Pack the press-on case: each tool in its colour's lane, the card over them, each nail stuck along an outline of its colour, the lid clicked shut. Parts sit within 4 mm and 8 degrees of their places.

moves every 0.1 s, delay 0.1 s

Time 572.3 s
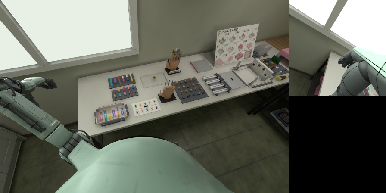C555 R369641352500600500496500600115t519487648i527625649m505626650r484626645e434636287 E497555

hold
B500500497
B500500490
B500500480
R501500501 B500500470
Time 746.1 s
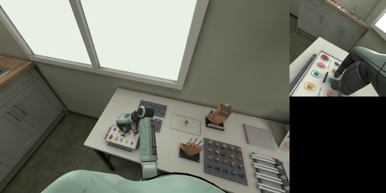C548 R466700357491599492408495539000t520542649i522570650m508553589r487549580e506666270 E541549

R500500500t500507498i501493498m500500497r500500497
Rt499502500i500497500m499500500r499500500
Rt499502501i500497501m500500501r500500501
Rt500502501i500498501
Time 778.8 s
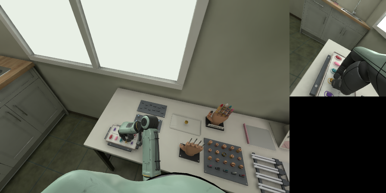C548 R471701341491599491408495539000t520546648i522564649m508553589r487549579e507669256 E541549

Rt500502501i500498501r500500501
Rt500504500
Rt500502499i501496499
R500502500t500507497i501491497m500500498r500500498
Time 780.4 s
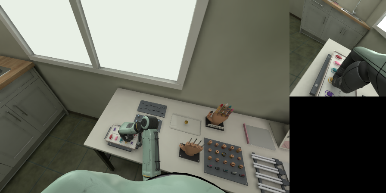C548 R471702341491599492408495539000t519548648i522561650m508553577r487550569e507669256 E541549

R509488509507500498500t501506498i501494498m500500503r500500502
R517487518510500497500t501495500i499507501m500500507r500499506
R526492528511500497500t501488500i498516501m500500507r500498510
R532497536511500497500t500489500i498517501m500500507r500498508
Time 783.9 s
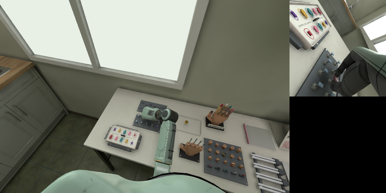C548 R506703381506592539407490536004t519539648i521572650m507553589r487548579e513666269 E541549

Ri500498500m500500497r500500497
Rm500500498r500500498
hold
hold
R500499500
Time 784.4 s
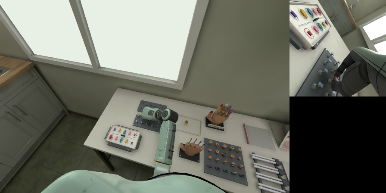C548 R506703381505592539407490536004t519539648i521572650m508552585r487549575e513666269 E541549

R500498500
R500498500
R500497500
R500496500
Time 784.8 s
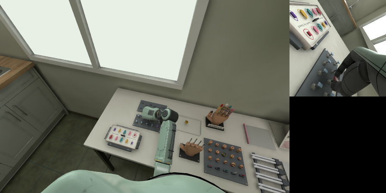C548 R506702381505592539407490536003t519539648i521572650m508552585r487549575e513666269 E541549

R500495500
R499493499497500500500
R497490496494500501500
R490490488491500502500
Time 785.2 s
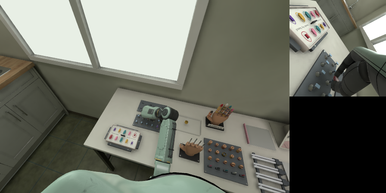C548 R506700380505593537407491536003t519539648i521572650m508552585r487549575e514666271 E541549

R482492478488500502500
R476496470487500502500
R473498466487499502500
R472499464486499503500
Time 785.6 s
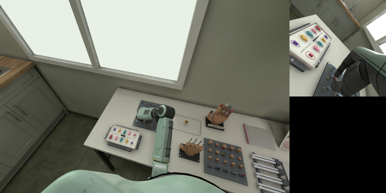C548 R497697369502598520407495537003t519539648i521572650m508552585r487549575e512666270 E541549

R472500464485500503500
R476502469486500503500
R480503475487500503500
R487505484489500502500
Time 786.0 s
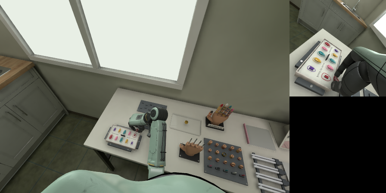C548 R486697354498600500407499538003t519539648i521572650m508552585r487549575e510667266 E541549

R494506492493500501500
R498504498496500501500
hold
R500500500
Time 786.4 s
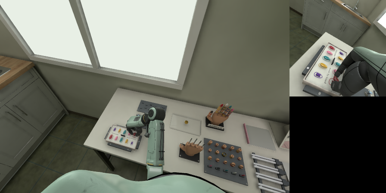C548 R483699350497599490407501538003t519539648i521572650m508552585r487549575e509667266 E541549

hold
hold
R501503500501499502500
R501507499502499504500
R501507499
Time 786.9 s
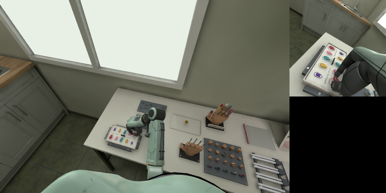C548 R483700350496599491407500537003t519539648i521572650m508552585r487549575e509667266 E541549

R501504500500500501500
R500502500
Rt500502500
Rt500501500i500499500
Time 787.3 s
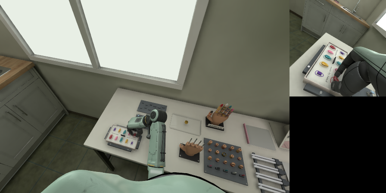C548 R483702350493599491407497537003t519539648i521572650m508552585r487549575e509668265 E541549

Rt500499500i500501500
hold
Rt500499500i500501500
Rt500499500i500502500
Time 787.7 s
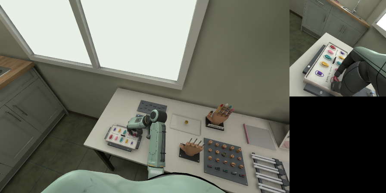C548 R483702350493599491407497537005t519538648i521573650m508552585r487549575e509668265 E541549

Rt500498500
Ri499503500m500500501r500500501
Rt500499500m500500502r500500502
Rm500500503r500500503
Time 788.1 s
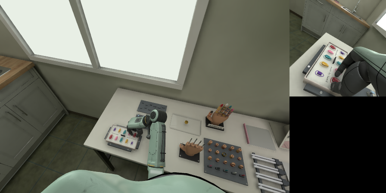C548 R483702350493599491407497537007t519537648i521575650m508552585r487549576e509668265 E541549

Rr500500503
Rm500500502
hold
R500499500
R500497500
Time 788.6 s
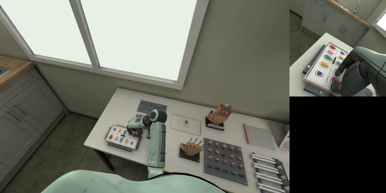C548 R483702350493599491407497537008t519536648i521576650m508552589r487549579e509668265 E541549

R500495501t500501500i500497500
R501495504500501501500t501504500i501494500
R502497507500503502500i501494500
Rt501504501i501494500
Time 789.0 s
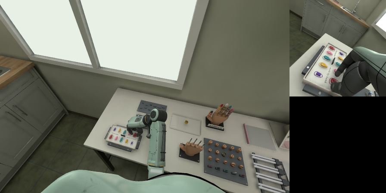C548 R483700350492599492407496538006t519538648i521574651m508552589r487549579e510667266 E541549

Rt500503501
Rt500504500
Rt500506500i501496500
Rt500506500i501494500
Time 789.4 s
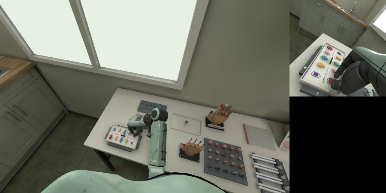C548 R484700352491599492408495539000t520542649i522568651m508552589r487549579e510667266 E541549

Rt500505500
Rt500503499
R500502500t500507498i501492498m500500499r500500499
R500504500t501511496i502489496m500500496r500500496
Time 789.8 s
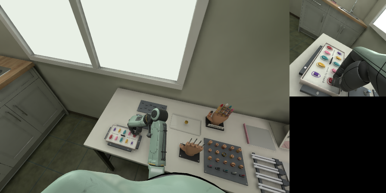C548 R484700351491599492408495539000t520547649i523564651m508552589r487549579e510667266 E541549

R500505500t500505498i500495498
R500504500t500505499m500500496r500500496
R500505500t501509497i501491497m500500496r500501497
R500506500t501514496i502486496m500500496r500500497
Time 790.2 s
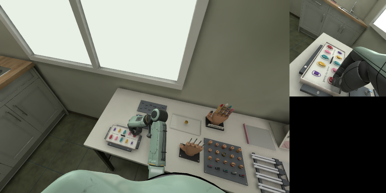C548 R484701352491599492408495539000t519548648i522563650m508552585r487549575e510667266 E541549

Rm500500496r500501497
Rm500500496r500501497
Rt501507498i501495498m500501497
R500506500t500505499i500498499m500500502r500500501
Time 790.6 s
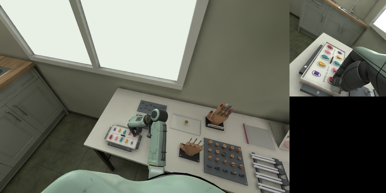C548 R484702352491599492408495539000t519548649i522561650m508552580r487550571e510667267 E541549

Rt500503500i500499500m500500505r500499504
R500503500501500499500t500502499i500501500m500499506r500499505
R500497499503500499500t500498500i499506501m500500505r500499505
R506491501507500498500t500492499i498512501m500500506r500499505
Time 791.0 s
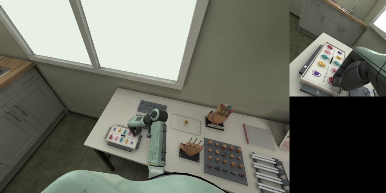C548 R484701352492599493408495539000t519548649i522563650m508552583r487549574e510667266 E541549

R518487505511500497500t500492500i498512501r500499504
R530490508512500497500i498513501
R541495511513500496500i499508499
R546499514513500496500i500502499
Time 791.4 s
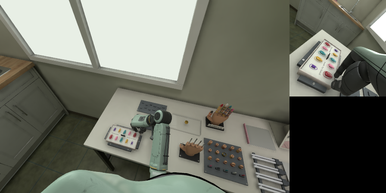C548 R494697355496599509408493538004t519540649i521574652m508552589r487548579e511668262 E541549

R547500515513500496500i500499499
R544501513513500495500
R538501511513500495500
R528501508511500496500
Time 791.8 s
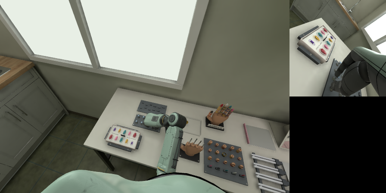C548 R512697361501596527407491537005t519539649i521574651m508552589r487548579e513668261 E541549

R518502505508500497500
R509502502505500498500
R503501501
hold
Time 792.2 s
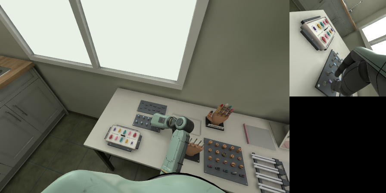C548 R521697364505592539407490535005t519539649i521574650m508552589r487548579e514668260 E541549

hold
hold
R500506499
R500511499500501499500
R500511500
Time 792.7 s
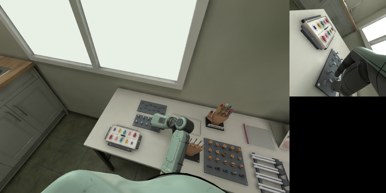C548 R521698364505592539407490535005t519539649i521574650m508552589r487548579e514668259 E541549

R499509500500500500500
R500507500
R500504500
R500502500
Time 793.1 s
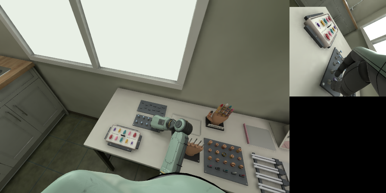C548 R521703364506592539407491536005t519539649i521574650m508552589r487548579e514669258 E541549

hold
hold
Rt500504500i500497500
Rt501507500i501494500
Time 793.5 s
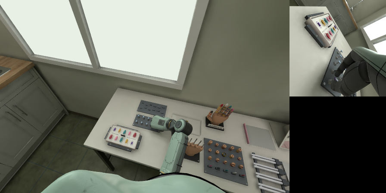C548 R521703364506592539407491536005t519539649i521574650m508552589r487548579e513669258 E541549

Ri501494500
Ri501493500
Rt500504499i500497499
Rt500505498i500496498m500500498r500500499
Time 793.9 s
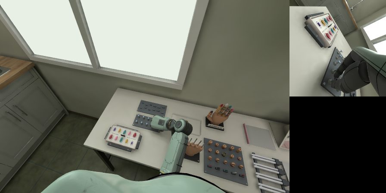C548 R521703364506592539407491536000t519543650i521569651m508552589r487548579e513669258 E541549

Rm500500497r500501498
Rr500501497
Rm500500498
hold
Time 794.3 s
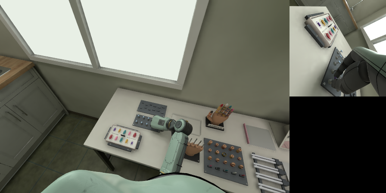C548 R521703364506592539407491536000t519544649i521569650m508553586r487549577e513669258 E541549

hold
R500499500
hold
R500498500
R500497500
R500496500
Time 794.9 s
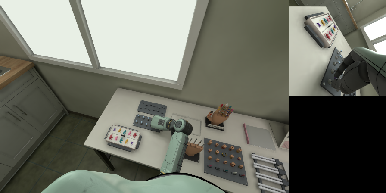C548 R521702364506592539407491536000t519544649i521569650m508553586r487549576e514669258 E541549

R500495500
R499492499498500500500
R495490497496500501500
R485491492493500502500
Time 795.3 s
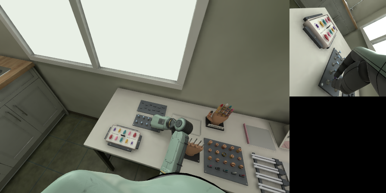C548 R521700364506592538407491536000t519544649i521569650m508553586r487549576e514668259 E541549

R475493485490500503500
R467495479489500503500
R462498476489499503500
R460500475489499503500
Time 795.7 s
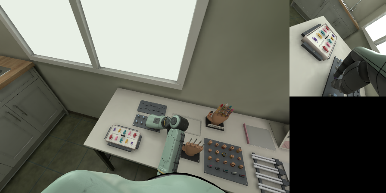C548 R511697357503597526408493537000t519544649i521569650m508553586r487549576e512669258 E541549

R460500475488500503500
R461500476488500504500
R461500476488500504500
R466501479489500504500
